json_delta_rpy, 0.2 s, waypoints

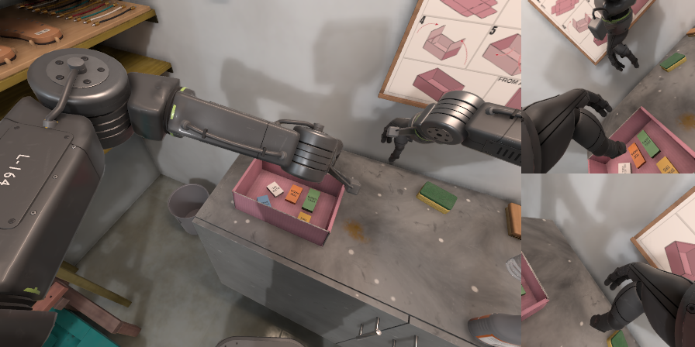R 566 -313 1032, 2 -1 -100, 99 -10 2, 53, tips 13 7 104, 20 72 105, 5 72 105, -9 33 56, -18 33 50. L 480 -136 1053, 17 -8 -98, -85 50 -19, 53, tips 13 -6 104, 20 -72 106, 5 -72 105, -9 -33 56, -18 -33 50. Base. Head 2 51. Camera 130 0 1465, 62 2 -78, 3 -100 0

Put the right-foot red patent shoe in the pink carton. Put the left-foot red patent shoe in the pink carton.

{"right": {"position": {"x": 0.5, "y": -20.0, "z": 10.0}, "rotation": {"roll": 0.1, "pitch": -0.1, "yaw": -12.5}, "thumb": {"thumb_x": 0.1, "thumb_y": -0.7, "thumb_z": 0.0}, "index": {"index_x": 0.0, "index_y": 0.2, "index_z": 0.0}, "middle": {"middle_x": 0.1, "middle_y": 0.5, "middle_z": 0.0}, "ring": {"ring_x": -0.1, "ring_y": 0.0, "ring_z": 0.0}, "little": {"little_x": 0.1, "little_y": 0.1, "little_z": -0.2}}, "left": {"position": {"x": -34.2, "y": -30.9, "z": 35.0}, "rotation": {"roll": -2.5, "pitch": -2.6, "yaw": 8.0}, "grip": 0.65, "thumb": {"thumb_x": 0.1, "thumb_y": 0.4, "thumb_z": 0.0}, "index": {"index_x": 0.0, "index_y": -0.2, "index_z": 0.0}, "middle": {"middle_x": 0.0, "middle_y": 0.1, "middle_z": 0.0}, "ring": {"ring_x": -0.1, "ring_y": -1.1, "ring_z": -1.2}, "little": {"little_x": 0.2, "little_y": 0.2, "little_z": -0.1}}, "base": {"forward": -0.7, "left": 0.5, "turn_left": 0.0}, "head": {"pan": 0.3, "tilt": -0.7}}
